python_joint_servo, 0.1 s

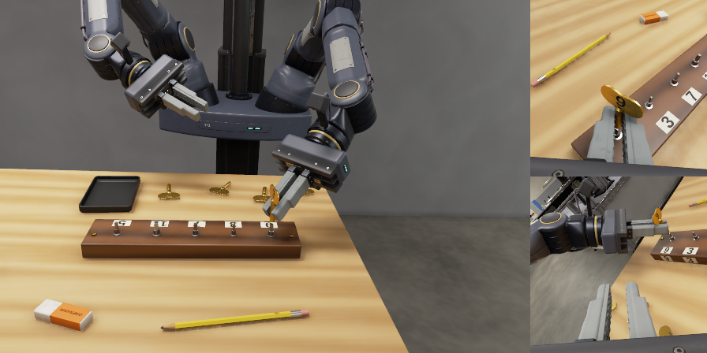R joints 6 43 6 90 78 43 85, 622 -38 160, 45 85 -28, 64 -53 -55, 14. L joints -3 69 -15 44 56 37 96, 803 104 67, 62 -54 -57, -66 -75 -1, 7. Torso joints 448. Camera 1334 72 356, -91 2 -41, 0 100 7
right.servo_j([0.106, 0.756, 0.109, 1.571, 1.353, 0.750, 1.480])
right.gripper.move(0.014)
left.servo_j([-0.052, 1.206, -0.258, 0.766, 0.982, 0.653, 1.674])
left.gripper.move(0.007)
torso.move(0.448)

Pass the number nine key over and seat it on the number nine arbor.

left.servo_j([-0.048, 1.210, -0.256, 0.760, 0.981, 0.663, 1.669])
left.gripper.move(0.000)
